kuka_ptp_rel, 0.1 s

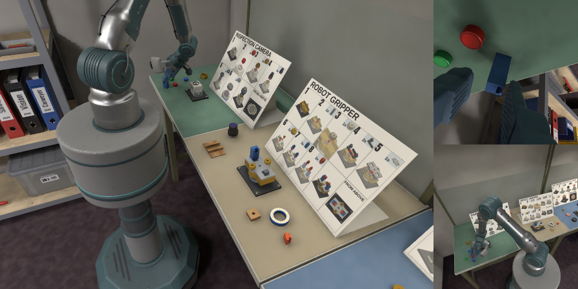R joints -38 44 118 -108 -40 28, 315 415 58, -34 51 -79, -83 -56 -1, 35. Torso joints 255. Base. Camera -11 -878 706, 33 70 -63, 91 -43 0

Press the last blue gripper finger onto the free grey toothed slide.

PTP_REL {A1 -0.50, A2 0.78, A3 -0.41, A4 0.87, A5 0.24, A6 -0.50}
